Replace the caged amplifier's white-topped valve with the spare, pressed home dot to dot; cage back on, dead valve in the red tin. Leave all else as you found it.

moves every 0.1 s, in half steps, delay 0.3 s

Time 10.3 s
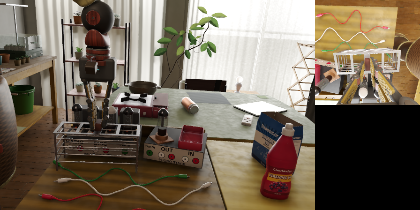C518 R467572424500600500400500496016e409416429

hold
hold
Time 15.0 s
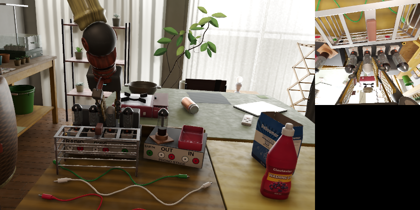C518 R471575449502587550400500503031e417425423

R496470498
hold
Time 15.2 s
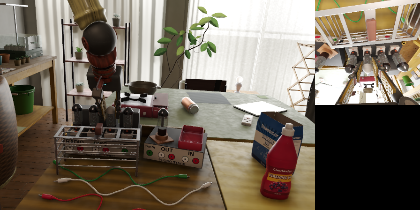C518 R471574449501587549400500503031e416424424

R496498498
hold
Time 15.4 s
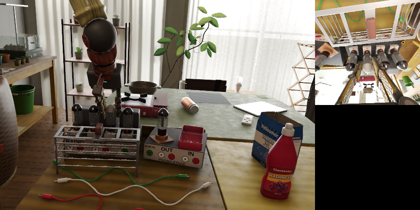C518 R471572449502587549400500503033e415423424

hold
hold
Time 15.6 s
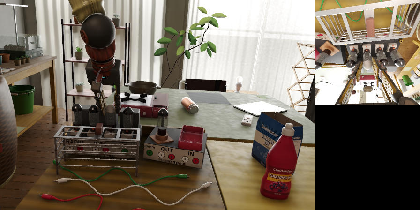C518 R471570449502587550400500503033e414422424

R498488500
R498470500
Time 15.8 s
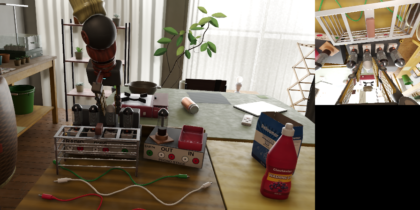C518 R471570449501586550400499503032e414422424

R498436500
R498410498
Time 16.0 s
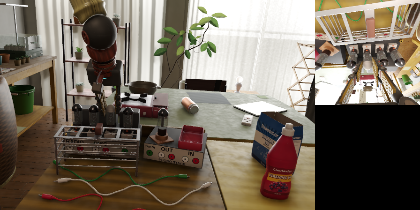C518 R471570449501586550400499503031e415422424

R502398498498500500500
R512398501492500501500
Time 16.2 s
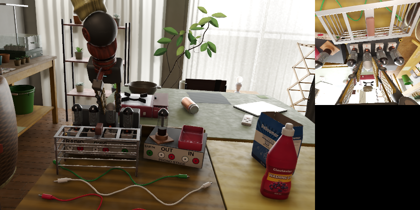C518 R471567449501587550400499503031e413421424

R542414505478502502500
R572436509466504504500
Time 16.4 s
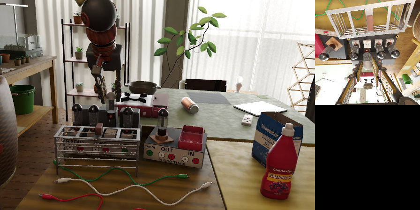C518 R471558449502587549400500504031e407416425

R595462513454506505500
R605482514448508504500
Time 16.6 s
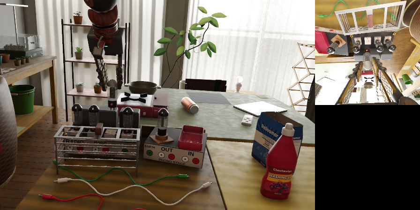C518 R473547449502589546400500504031e401411427

R609492514444508502500
R607496514444508502500
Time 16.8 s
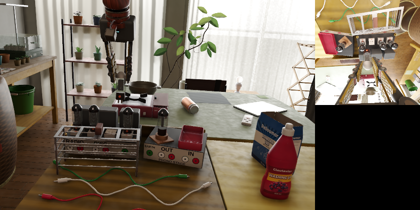C518 R481542450501594533400499506031e400409431

R607498514444508502500
R605504512446508504500
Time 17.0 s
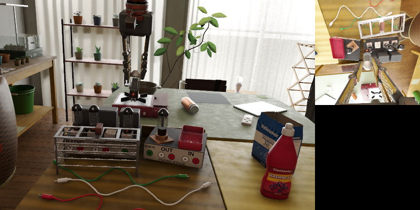C518 R493541451499599514400498509031e406410436

R599510511448506504500
R589516510452506505500
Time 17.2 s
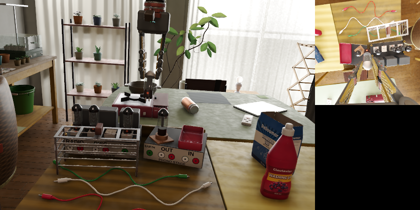C518 R504541453498600494401499512031e414415442

R582526510456504505500
R576538507460504505500
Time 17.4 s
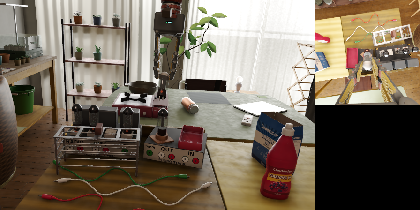C518 R516541454495597475401499515031e424423449

R568554505462504505500
R552574504470502504500
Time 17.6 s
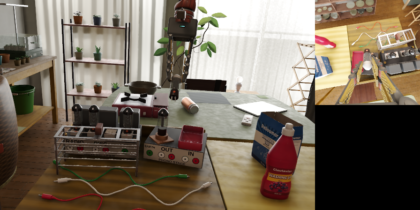C518 R525543455492591460401499517031e434434456

R534592502478502502500
R514600499488500501500
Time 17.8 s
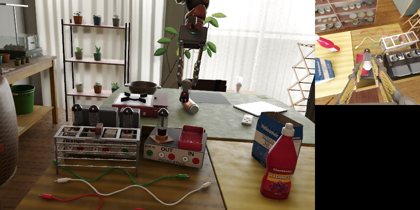C518 R533547456489585448402499519031e443447462

R500596498
R494574498
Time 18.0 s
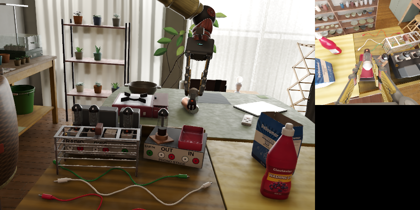C518 R539555457487579440402499520031e451463467

R494548498
R496520500
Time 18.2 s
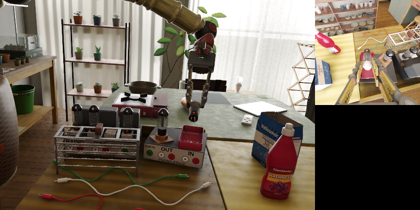C518 R541566457487576437402500520031e454475469

hold
Re502548502
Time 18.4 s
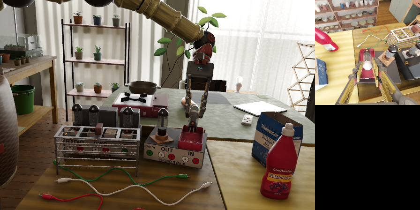C518 R541573457487576437402500520031e456480469

hold
hold
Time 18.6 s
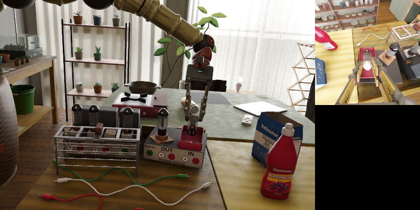C518 R541575457487577437402500520031e456482469

R496506496
R496516494
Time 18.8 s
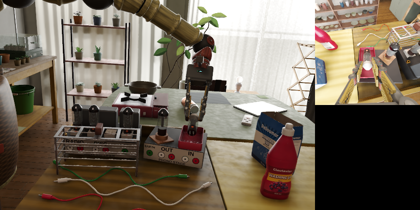C518 R541575457487577437402500520031e456482469

R496528494
R498530496
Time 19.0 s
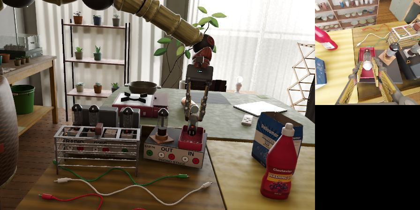C518 R541575457487577437402500520031e456483469

R496524498
R494516498500500500510
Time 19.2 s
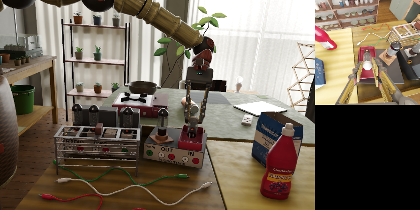C518 R541578456487577437402500520031e456484469

R496506498500500500506
hold
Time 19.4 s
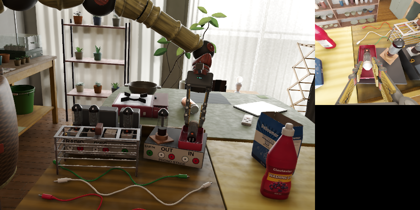C518 R541581456487577437402500520031e457487469

Re498536500
hold
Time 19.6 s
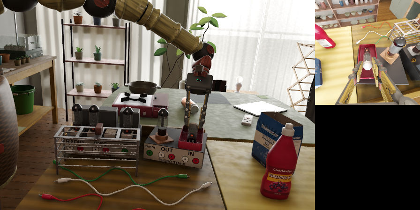C518 R541582456487576437402500520031e457488469

Re498530502
R494490500
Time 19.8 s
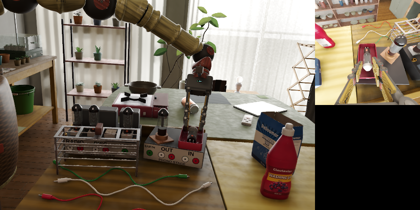C518 R541583456487576437402499520037e457490469

R494478500
R494458500
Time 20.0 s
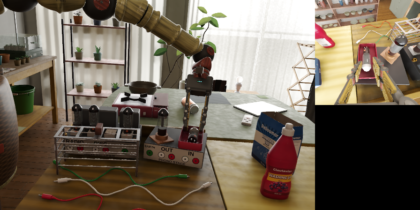C518 R541583456487576437402499520037e457490469

R492426497502494498500
R490402495506484498508
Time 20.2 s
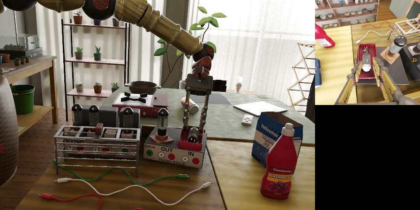C518 R541583456487576437402499520037e456490469

R483406491514472497500
R473432488520460499500
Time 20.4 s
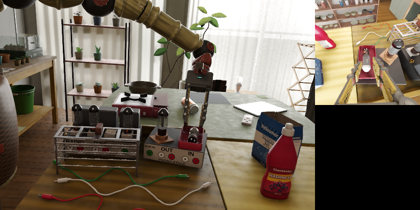C518 R541578456487576437402499520037e456487469

R469448488522454502500
R467458488526446504500
